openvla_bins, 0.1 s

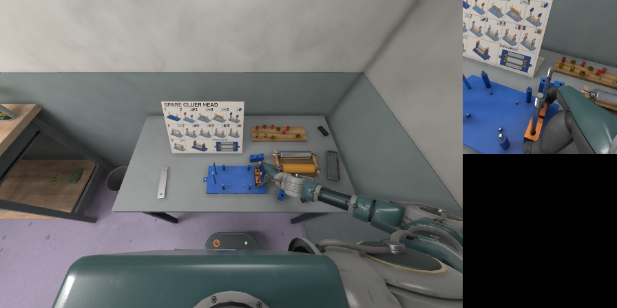R 134 113 774, -47 45 76, -1 -86 51, 75, tips 16 2 124, 25 93 125, 6 92 125, -10 43 56, -22 42 51. Base. Head 0 60. Camera 772, 0 -50 -86

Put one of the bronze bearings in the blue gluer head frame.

128 128 128 128 128 128 236 127 125 128 127 129 128 128 129 128 128 129 130 127 129 130 128 128 128 128 128
